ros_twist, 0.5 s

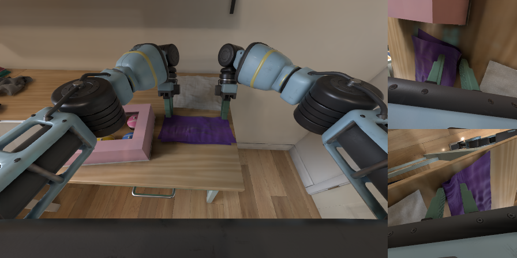R 569 -121 26, -49 4 -87, -87 6 49, 30. L 581 100 24, -52 1 -85, 85 -6 -52, 29. Base. Head 0 52. Camera 202 0 403, 62 0 -79, 0 -100 0

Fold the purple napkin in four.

right_twist: {linear: {x: 0.023, y: -0.002, z: 0.011}, angular: {x: 0.00, y: 0.00, z: 0.00}}
right_gripper: {position: 0.030}
left_twist: {linear: {x: 0.008, y: -0.001, z: 0.008}, angular: {x: 0.00, y: 0.00, z: 0.00}}
left_gripper: {position: 0.030}
cmd_vel: {linear: {x: 0.000, y: 0.000}, angular: {z: 0.000}}
head: {pan: 0.00, tilt: 0.00}
